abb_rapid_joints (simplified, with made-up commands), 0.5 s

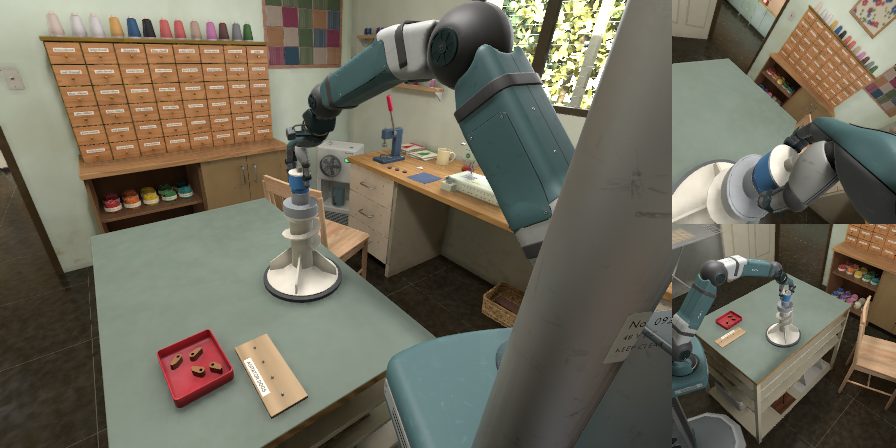R joints -23 34 79 30 0, 678 273 326, 0 0 -100, 92 38 0, 59, tips 15 9 125, 21 83 125, 4 83 125. Torso joints 693. Base. Camera -176 328 635, 87 -16 -46, -17 -99 2
MoveAbsJ [-22.6,33.9,79.1,29.9,0.2], v10, fine, tool0;
g_MoveTo 59.5;
Set_thumb [15.2,8.9,124.6];
Set_index [21.0,83.3,125.4];
Set_middle [4.3,83.5,125.4];
Set_torso [693.2];
Set_base [0.0,0.0,0.0];

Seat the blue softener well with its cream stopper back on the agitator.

MoveAbsJ [-22.5,33.6,79.2,30.0,0.1], v10, fine, tool0;
g_MoveTo 36.9;
Set_thumb [15.4,20.1,123.6];
Set_index [21.2,73.2,124.4];
Set_middle [4.0,75.2,124.5];
